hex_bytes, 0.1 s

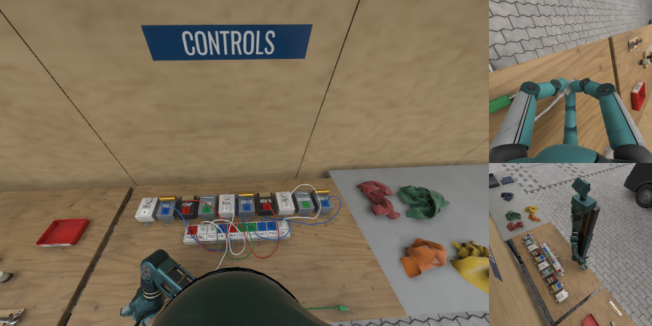R -387 774 26, -66 71 -24, -62 -35 70, 8, tips 0 -14 151, 7 4 148, -14 8 151. Base. Camera 827, 0 72 70, 100 0 0

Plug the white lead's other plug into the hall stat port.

81E8397C17B48057C0FEF8008197F37D57E37E38207ED7EC800800800
